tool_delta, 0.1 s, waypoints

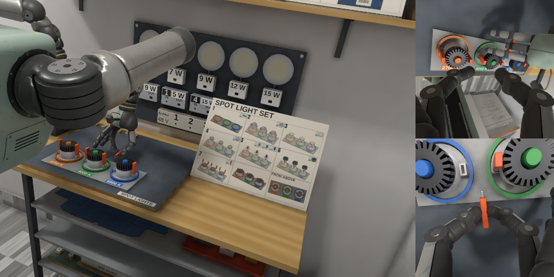R -242 556 1025, -10 96 -27, -93 1 36, 4, tips 0 -12 144, 23 86 141, 0 9 146, -23 90 139. L -408 413 1083, 42 90 -14, 90 -43 -8, 26, tips 0 23 145, 23 -103 129, 0 -21 146, -23 -102 129. Base. Camera 626, 5 41 91, 99 -13 0

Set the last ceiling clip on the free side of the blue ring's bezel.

R499500500500500500496t500505498i500498501m500493497r500497502 L500500500500500500499t500500500i500500500m500500500r500500500 B500500500
